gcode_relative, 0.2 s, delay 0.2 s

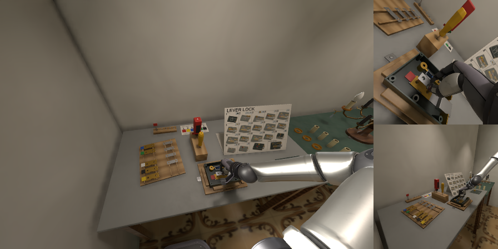R 403 -252 889, 0 8 -100, 100 0 0, 1, tips 13 29 104, 14 48 105, 5 38 53, -8 36 47. Base. Camera 132 -17 1510, 72 -13 -68, -17 -98 0

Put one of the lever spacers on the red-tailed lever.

G91 G1 X0.5 Y-0.2 Z-4.5 A0.0 B0.0 C0.0 S0.0
